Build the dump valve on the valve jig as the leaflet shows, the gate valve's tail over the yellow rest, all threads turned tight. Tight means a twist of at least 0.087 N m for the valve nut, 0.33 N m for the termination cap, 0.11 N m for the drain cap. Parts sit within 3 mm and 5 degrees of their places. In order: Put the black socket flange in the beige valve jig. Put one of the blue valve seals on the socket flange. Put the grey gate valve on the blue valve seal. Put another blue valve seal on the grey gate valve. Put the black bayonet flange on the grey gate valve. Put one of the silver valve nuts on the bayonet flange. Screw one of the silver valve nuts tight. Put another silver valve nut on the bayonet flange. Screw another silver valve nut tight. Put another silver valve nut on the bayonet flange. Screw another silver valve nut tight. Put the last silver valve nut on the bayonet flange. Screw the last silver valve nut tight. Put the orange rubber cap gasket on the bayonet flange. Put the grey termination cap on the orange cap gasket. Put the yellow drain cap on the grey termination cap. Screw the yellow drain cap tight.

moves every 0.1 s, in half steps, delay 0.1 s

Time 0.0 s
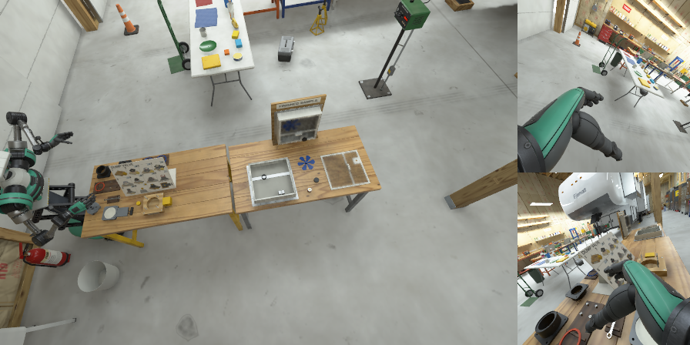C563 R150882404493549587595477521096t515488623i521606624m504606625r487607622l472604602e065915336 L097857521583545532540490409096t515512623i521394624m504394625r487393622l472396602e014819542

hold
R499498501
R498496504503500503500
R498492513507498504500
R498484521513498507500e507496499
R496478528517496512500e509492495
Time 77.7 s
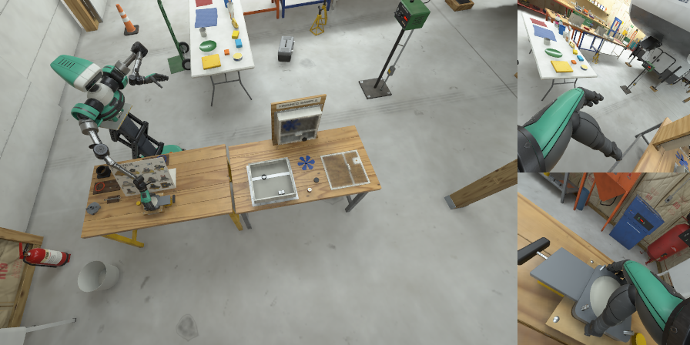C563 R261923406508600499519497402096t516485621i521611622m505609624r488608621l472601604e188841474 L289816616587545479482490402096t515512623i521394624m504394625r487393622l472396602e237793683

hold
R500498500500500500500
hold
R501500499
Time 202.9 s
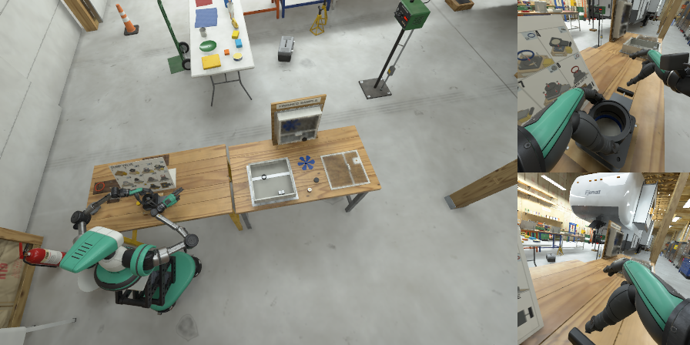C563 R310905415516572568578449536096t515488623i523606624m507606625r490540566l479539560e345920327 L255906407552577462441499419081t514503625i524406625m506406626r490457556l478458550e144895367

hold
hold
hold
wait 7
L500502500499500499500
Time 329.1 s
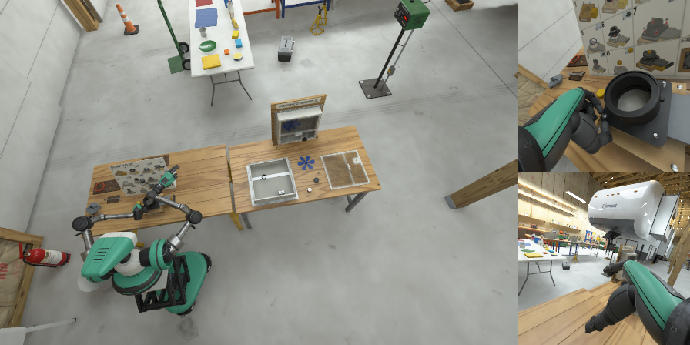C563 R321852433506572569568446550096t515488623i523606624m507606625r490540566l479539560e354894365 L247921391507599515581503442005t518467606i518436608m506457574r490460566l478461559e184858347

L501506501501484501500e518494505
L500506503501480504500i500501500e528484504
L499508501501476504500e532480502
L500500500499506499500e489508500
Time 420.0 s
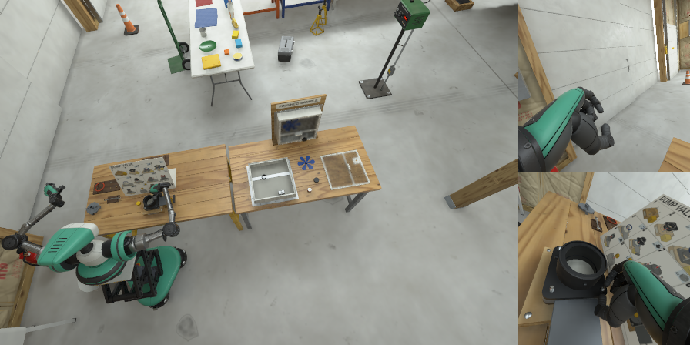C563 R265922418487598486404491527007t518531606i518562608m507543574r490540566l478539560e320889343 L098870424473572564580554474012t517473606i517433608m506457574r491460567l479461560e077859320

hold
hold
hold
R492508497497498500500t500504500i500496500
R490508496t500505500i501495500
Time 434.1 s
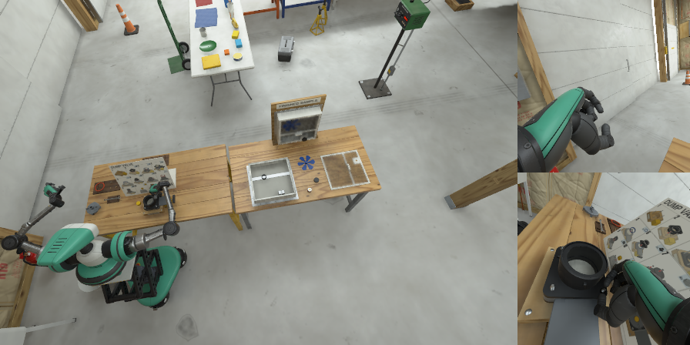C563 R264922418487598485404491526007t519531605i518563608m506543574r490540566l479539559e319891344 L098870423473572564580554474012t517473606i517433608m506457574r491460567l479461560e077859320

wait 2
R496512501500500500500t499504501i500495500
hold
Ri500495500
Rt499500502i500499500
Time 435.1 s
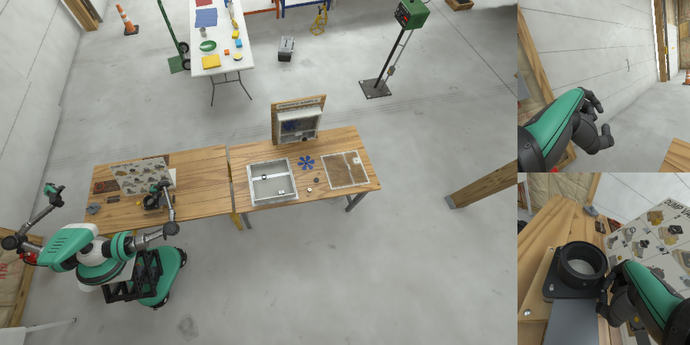C563 R264922418487598486404491526000t517535604i519555606m506543573r490540565l478539558e319891344 L098870423473572564580554474012t517473606i517433608m506457574r491460567l479461560e077859320

Rm500500497r500500497l501501498
Rt502515493i502490496m500500497l501501498
Rt503515492m500500497r499500497l500500498
R497512494499498499500t503516491i502489495m499500497r499500497l500500498
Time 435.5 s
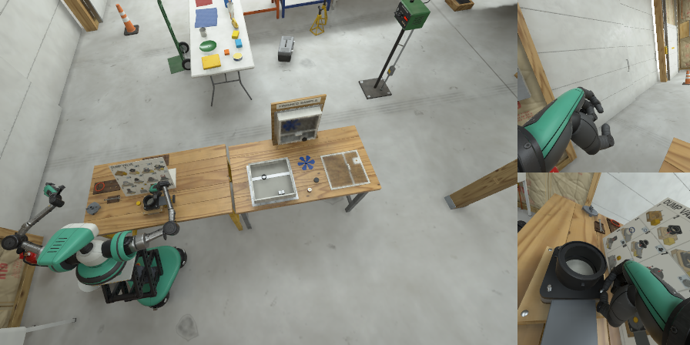C563 R263922419487598486404491526000t517537605i520552604m507544569r491540561l479540555e319891344 L098870424473572564580554474012t517473606i517433608m506457574r491460567l479461560e077859320

Rt503516491i502488494m499500497l500501498
Rm499500497r500501497l500501498
Rm500500497l500501498
Ri502488493
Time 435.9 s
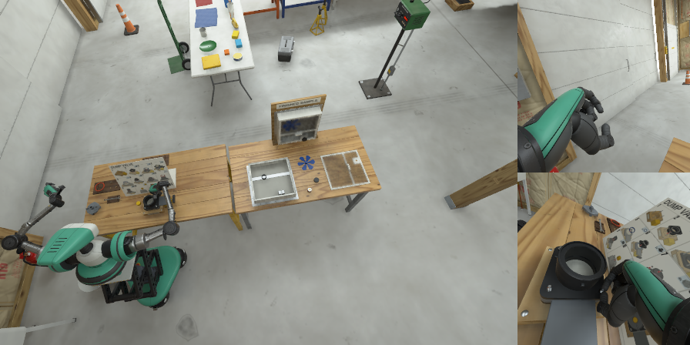C563 R263921419487598486404491526000t516537605i520552605m506544566r490540558l478541553e319891344 L098870424473572564580554474012t517473606i517433608m506457574r491460567l479461560e077859320

R499514493497504500500t503517490m500501498r500501499
R502516490497516500500
R502516487497526500500
R503516489497532500500r499501499
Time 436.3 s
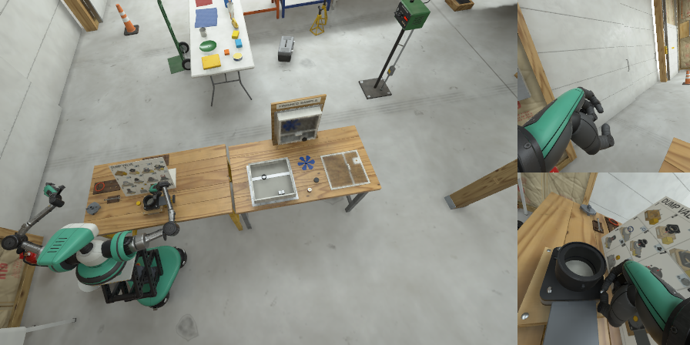C563 R263921418486598487405491531000t515537605i520552605m507545563r490542557l477542551e320890342 L097870424473572564580554474012t517473606i517433608m506457574r491460567l479461560e077859320

R502516490497534500500
R502516490497534500500
R500514492497534500500t506516491r500501500
R500514492497534500500
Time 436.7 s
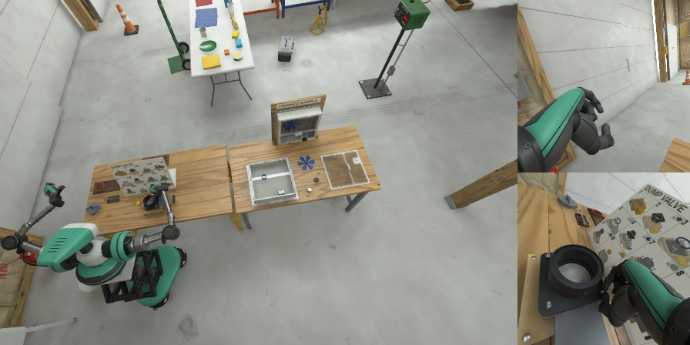C563 R264922418483598490417491555000t513538605i520552605m507545563r490542556l477542551e323884333 L097870424473572564580554474012t517473606i517433608m506457574r491460567l479461560e077859320

R500514489497532500500i502487494
R500514489499532501500
R500512489499534501500
R500514489499534499500
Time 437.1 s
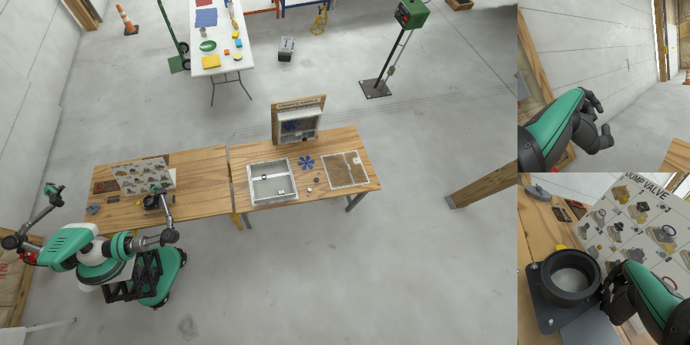C563 R264922418481598494430491571000t513541604i520552605m506545563r490543556l478542551e324880328 L097870424473572564580554474012t517473606i517434608m506457574r491460566l479461560e077859320

R499514490499526499500
R497514489500514500500
hold
R497514489497500500500
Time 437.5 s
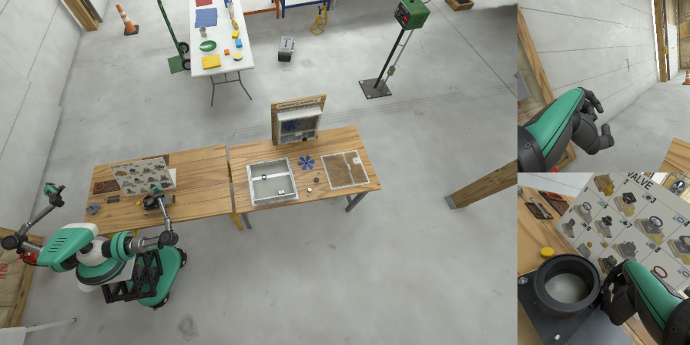C563 R264922418480598498445490583000t512542604i520551605m506545563r490543556l478542551e324876324 L098870424473572564580554474012t517473606i517434608m506457574r491460566l479461560e077859320

hold
hold
R501498499500500500500
hold
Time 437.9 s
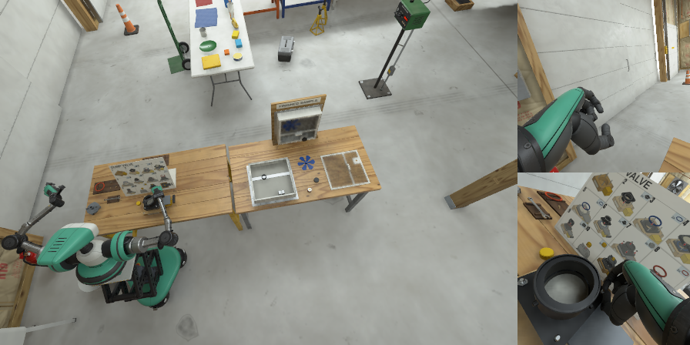C563 R264922418480598498445491583000t512541604i520551605m506545563r490543556l478542551e324876324 L098870424473572564580554474012t517473606i517434608m506457574r491460566l479461560e077859320

R500500497t507514491i502487492
Rt506514492i503486491
R501498499
hold
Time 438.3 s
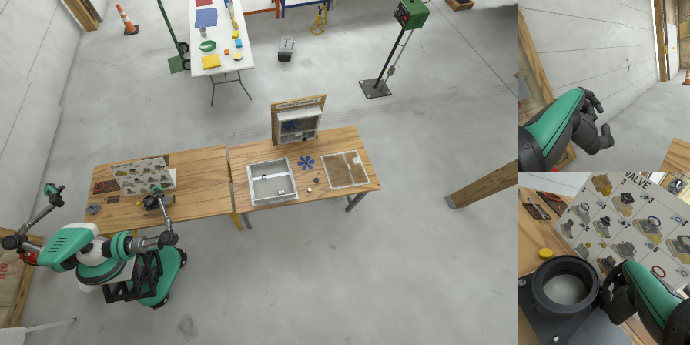C563 R264921419480598498446491583000t514543604i520550606m506545563r490543556l478542551e324877324 L098870424473572564580554474012t517473606i517434608m506457574r491460566l479461560e077859320

Rt506515491i503485490
Rt507514490i504486489
Rt506514490i504487490
R500500500
Rt506513490
Ri504488490
Rt506512490
R500502497t505511491i504490491
R499512490t505504495i503498496m500500502r500498502l501500501
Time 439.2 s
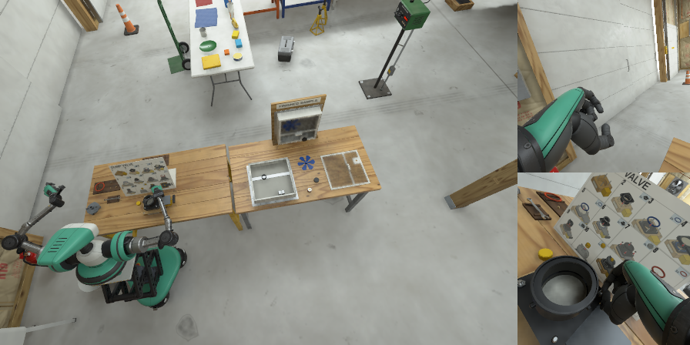C563 R264921419480598498445491583000t513542604i520549606m506545563r490543556l478542551e324877325 L098870424473572564580554474012t517473606i517434608m506457574r491460566l479461560e077859320

R498518486499500499500t503492500i501510501m500499507r500496505l501498505
R496518484t501485502i499517503m500497509r500498508
R495514486497498500500t502483504i497515505m500498508r500499507
Rt503484506i497512505m500500505l500500502
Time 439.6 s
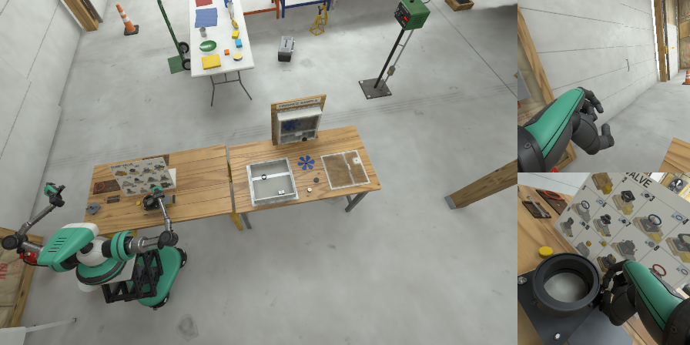C563 R265922418480598497446491583000t514537601i521560606m506543570r490540562l478540556e324876324 L098870424473572564580554474012t517473606i517434608m506457574r491460566l479461560e077859320

Rt503491504r500500503l501499503
Rt502496502i499500499
Rt501505500i500493497m500500499r500500499l501500501
Rt501513497i501487494m500500497r500500497l501501498
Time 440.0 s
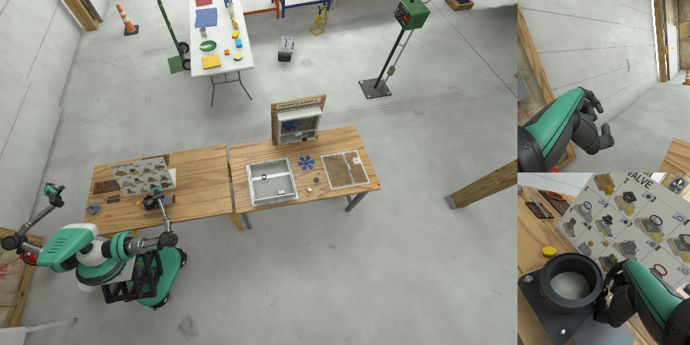C563 R265922417480598497445492583015t517525605i519567608m506543574r490540566l479539559e324876323 L098870423473572564580554474012t517473606i517433608m506457574r491460567l479461560e077859320

R494512503t502517495i502485492
Ri502490495m500500497r500500497l501500497
Rt501507499i501493497m500500497r500500497l500500498
Rt501501502i500499502m500500497r500500497l500500498
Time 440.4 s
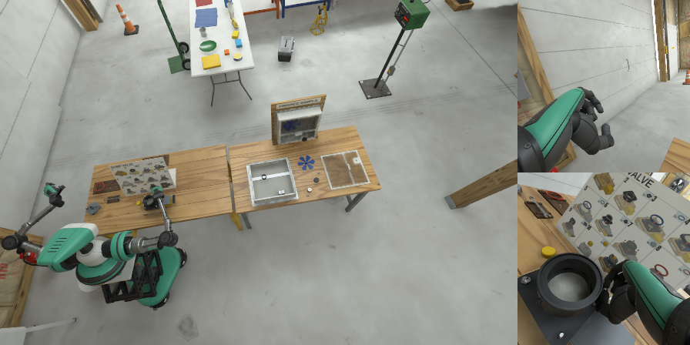C563 R264922417480598497445491583000t517538601i520556603m506543570r490540562l479540556e324876323 L098870424473572564580554474012t517473606i517433608m506457574r491460567l479461560e077859320

Rt501498504i499500503m500500497r500500497l500500498
Rt501496504i499501503m500500497r500500497l501501498
Rt501497504i499500503m500500497l501501498
R500500500500500500500m500500497r500501498l500501498
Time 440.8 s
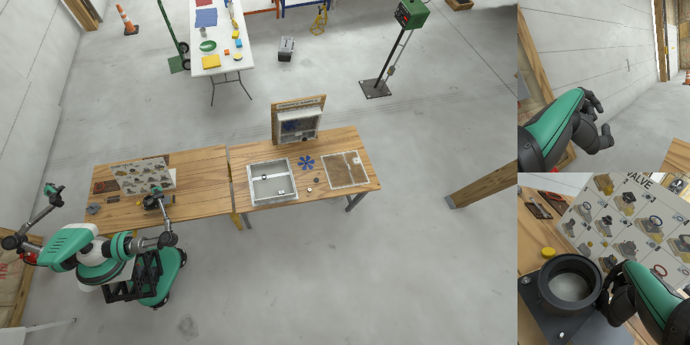C563 R264922417480598498445491583000t517538601i520555604m507544567r490540559l479540554e324876323 L098870423473572564580554474012t517473606i517434608m506457574r491460567l479461560e077859320

Rm500501499
Rt501499502i500499501r499502500
R500506500t500500502l500500501
hold
R500500500
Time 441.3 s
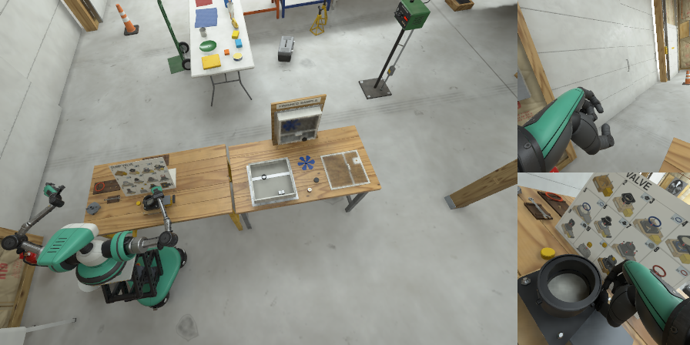C563 R264921418480598498445491583000t518538603i519555606m507544565r490542558l478541553e324876323 L098870423473572564580554474012t517473606i517434608m506457574r491460567l479461560e077859320

hold
hold
Rt500500501i500498499m500500501
R500500500
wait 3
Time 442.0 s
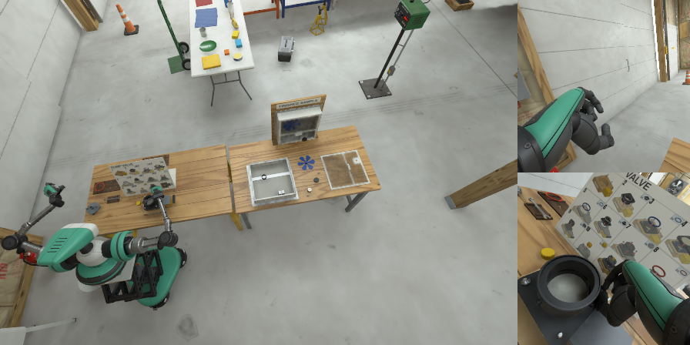C563 R264921418480598498445491583000t518538604i519555606m507544566r490542558l478541553e324876323 L098870424473572564580554474012t517473606i517434608m506457574r491460567l479461560e077859320

Rt499501501
R499504499i500499500
R497514497t501500500i500499500
R497520497t501499500i500501500
R497518497497498500500t501497501i500502500
Rt501496502i500503500
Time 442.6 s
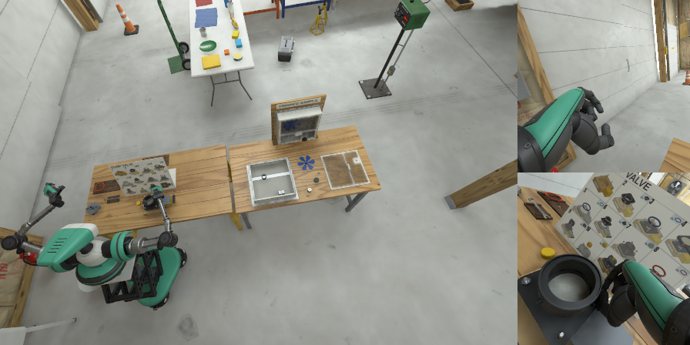C563 R264921417480598498446490583000t517538603i519556605m507544566r490542558l478541553e324875323 L098870423473572564580554474012t517473606i517434608m506457574r491460567l479461560e077859320

Rt500495503i499503501
Rt500490504i498510503m500500502r500500502l500500502
Rt500488505i498512504m500499505r500499505l500499504
Rt500487506i497514505
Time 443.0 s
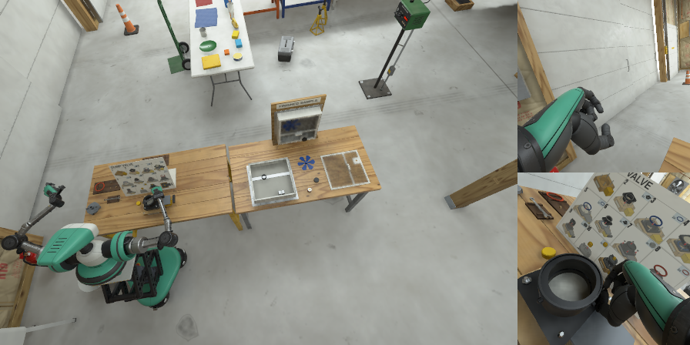C563 R264922417480598497445491583003t517534603i519559604m507544567r490542559l478541554e324876323 L098870423473572564580554474012t517473606i517433608m506457574r491460567l479461560e077859320

Rt500492504i499506502m500499505r500499505l501499504
Rt500497502i500499500m500500504l501499503
Rt499500501
R497510503t500502500
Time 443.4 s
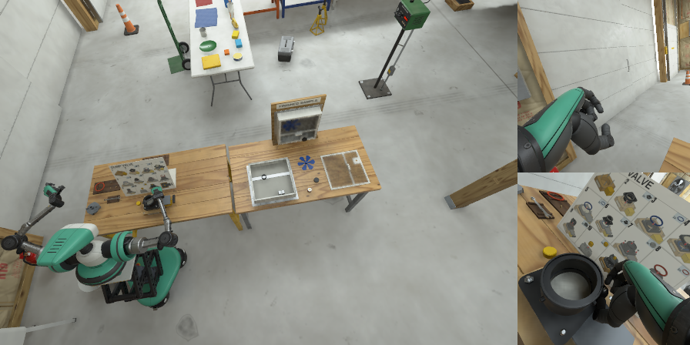C563 R265922417480598497445492583016t518525605i517568608m507543573r490541565l478539559e324876323 L098870423473572564580554474012t517473606i517433608m506457574r491460567l479461560e077859320

R494504503r500500501
R494494503t500502501
R496478501
R499466501t500501502
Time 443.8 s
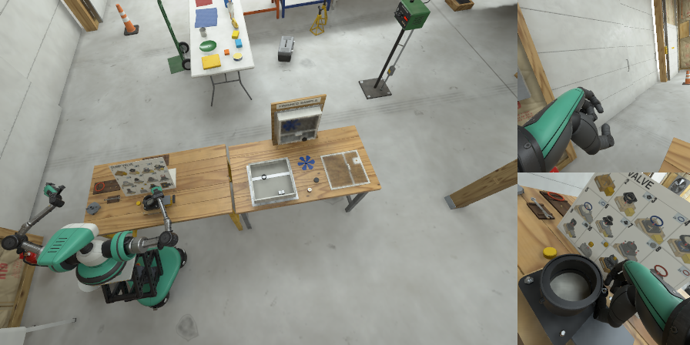C563 R264921417480598496445492583013t517527605i517567608m507543574r490540566l478539559e324876323 L098870424473572564580554474012t517473606i517433608m506457574r491460567l479461560e077859320

R500458500t500500501
R500464500
R500474500
R500486500
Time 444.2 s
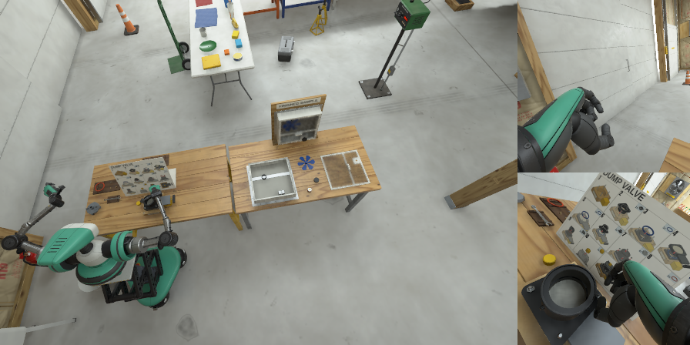C563 R264913417480598497445491583013t517527606i517567608m507544574r490540566l478539559e324876324 L098870423473572564580554474012t517473606i517434608m506457574r491460567l479461560e077859320

R500494500
R500498500
hold
hold
R498486504503504500500 L513502507498502504500
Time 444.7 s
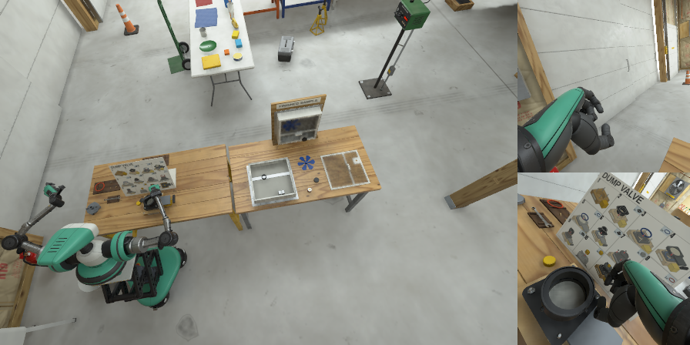C563 R264912417480598497445492583013t517527606i517567608m507544574r490540566l478539559e324876324 L098870424473572564580554474012t517473606i517434608m506457574r491460567l479461560e077859320

R497470508508508500500 L526506519497508508500
R494446517521514502500 L550510535495518518500
R492426521534524504500 L568518548494530525500
R491410525545536504500 L582526557492546532500e518490530
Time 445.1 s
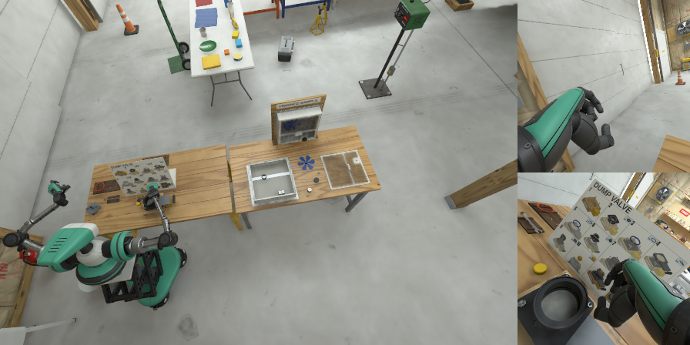C563 R263904420479597508451482586013t517527606i517567608m507544574r490540566l478539559e324875323 L105871429472571565572560465012t517473606i517434608m506457574r491460567l479461560e079857324

R488402528555544503500 L586532562489560532500e509498519
R484406526555546500500e498484483 L579536557485568525500e501504507
R480416525551546501500e502512517 L569540553478568515500
R481422526542546504500 L557544548472562505500
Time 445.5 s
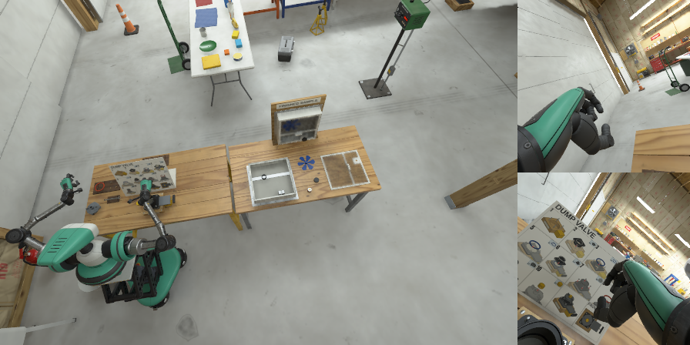C563 R260883428489585552482447583013t517527606i517567608m507544574r490540566l478539559e323871318 L124879442488574566533566432012t517473606i517434608m506457574r491460566l479461560e082857329

R484426529534548507500 L548548542466556499500
R491428531527550508500 L541548538465552498500
R495428532518552516500e446606673 L539552535460548496500e519508537
R491422534511552523500e415570675 L537560536455546496500e524530557
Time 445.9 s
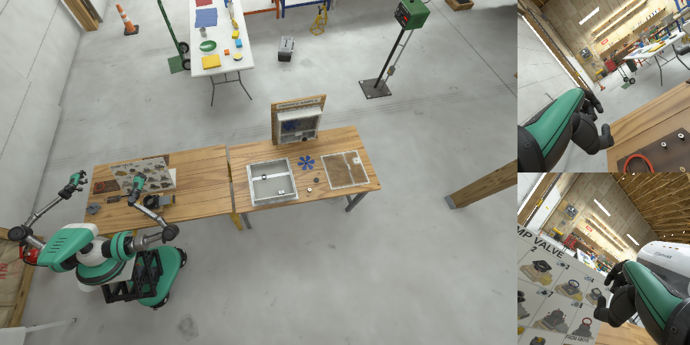C563 R259866434505572569514431571013t517527606i517567608m507544574r490540566l478539559e319889344 L134890450508589545503545411012t517473606i517434608m506457574r491460566l479461560e085857334

R484416535506550530500e391522664 L537572536452546496500e531550576
R481402541503550535500e380480644 L539592535451544497500
R482398542500546541500e381450616 L537612531453540500500
R483400538500534538500 L535610525465530501500
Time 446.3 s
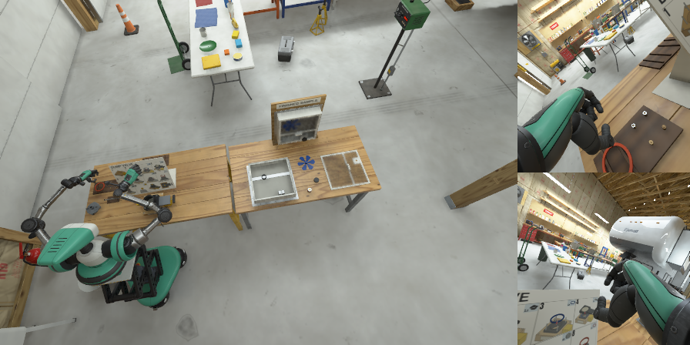C563 R257849441510571569549436559013t517527606i517567608m507544574r490540566l478539559e303890368 L142907456517598512478516404012t517473606i517434608m506457574r491460566l479461560e091864347

R488414531502524528500 L525594518477520502500
R492438518502514517500 L514568509487512501500
R496462510503506509500 L507540504494506500500
R497484506 L503518500
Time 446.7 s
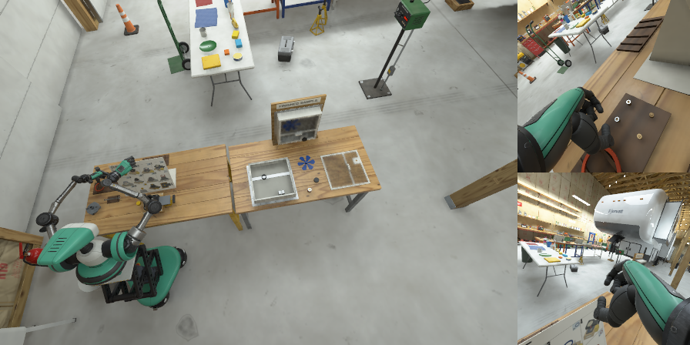C563 R254832447506572569568447550013t517527606i517567608m507544574r490540566l478539559e284878381 L146925459517598494465500406012t517473606i517434608m506457574r491460566l479461560e102876359

hold
R500500500500500500500
hold
hold
L504502502
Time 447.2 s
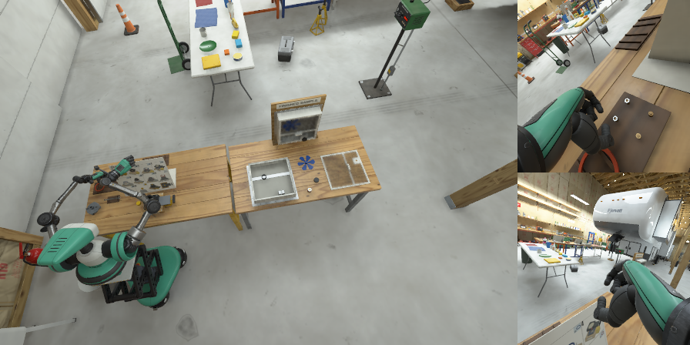C563 R254832448506572569569447550013t517527606i517567608m507544574r490540566l478539559e284877381 L146926458517598494465500406012t517473606i517434608m506457574r491460566l479461560e102876359

L508506500
L514514498
L517518498501498501500
L514524498
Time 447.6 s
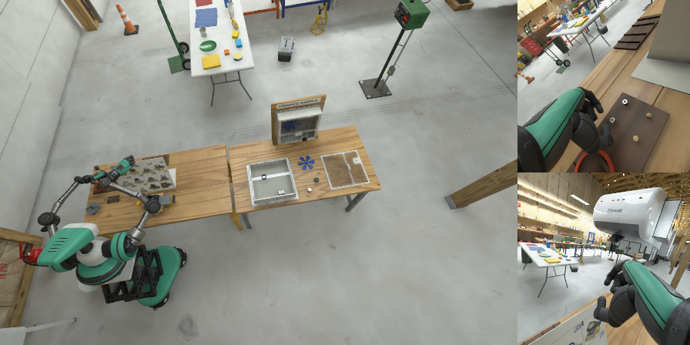C563 R254832448506572569569447550013t517527606i517567608m507544574r490540566l478539559e284877381 L149929458516598494465500406012t517473606i517434608m506457574r491460566l479461560e103877360

L510524499
L504524499
L501520499
L500514500e503500503
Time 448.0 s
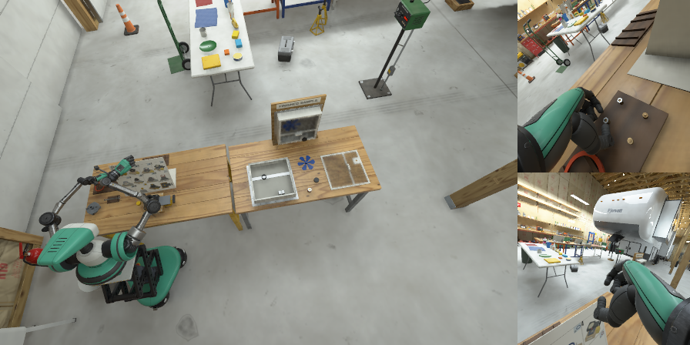C563 R254832448506572569569447550013t517527606i517567608m507544574r490540566l478539559e284877381 L150933458516599494466500406012t517473606i517434608m506457574r491460566l479461560e103878360

L500508500
hold
hold
L500500500
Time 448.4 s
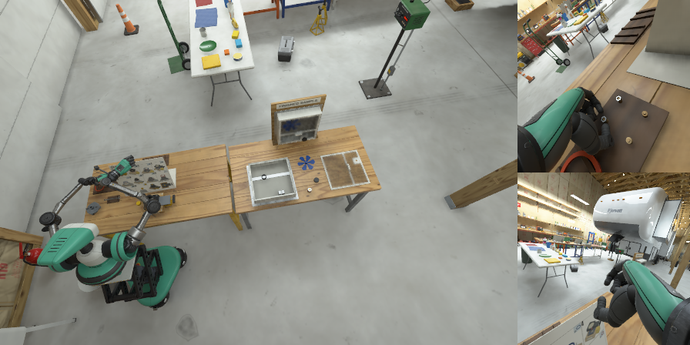C563 R254832448506572569569447550013t517527606i517567608m507544574r490540566l478539559e284877381 L150935458516599495466500406012t517473606i517434608m506457574r491460566l479461560e103879360

hold
Lt500498500i500503500
Lt500495500i501505500
Li501505500
Li501505500
Lt500498500i500505500
